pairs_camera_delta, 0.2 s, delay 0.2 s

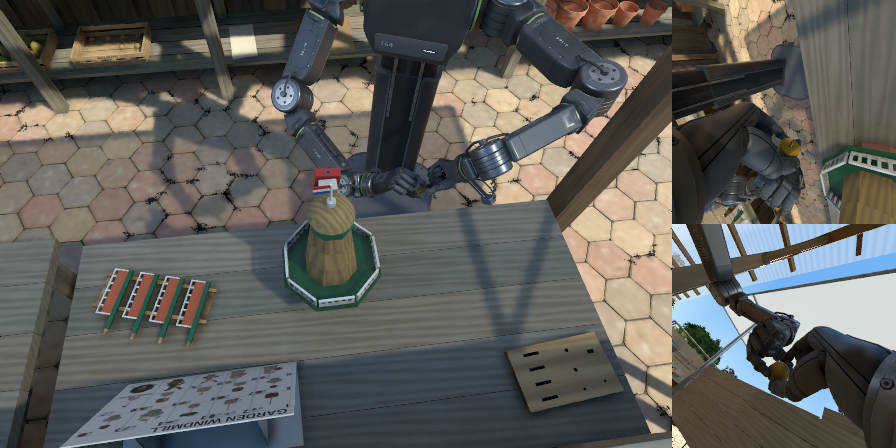R 209 -81 1029, 88 47 -9, 18 -51 -84, 13, tips 13 22 104, 12 57 105, 6 37 53, -8 35 47, -18 35 43. L 217 -81 1028, -77 44 46, -29 39 -87, 14, tips 12 -21 104, 13 -56 105, 5 -38 53, -8 -36 47, -18 -35 42. Base. Camera 1123, 1 -50 -87

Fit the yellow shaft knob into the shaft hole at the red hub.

R: position x=+0 y=+0 z=+0 grip=-13 thumb thumb_x=+1 thumb_y=+12 thumb_z=-3 index index_x=+2 index_y=-14 index_z=-4 middle middle_x=+0 middle_y=+0 middle_z=+0 ring ring_x=+0 ring_y=+0 ring_z=+0 little little_x=+0 little_y=+0 little_z=+0 | L: position x=+0 y=+0 z=+0 grip=+2 thumb thumb_x=+0 thumb_y=+1 thumb_z=+0 index index_x=+0 index_y=-2 index_z=+0
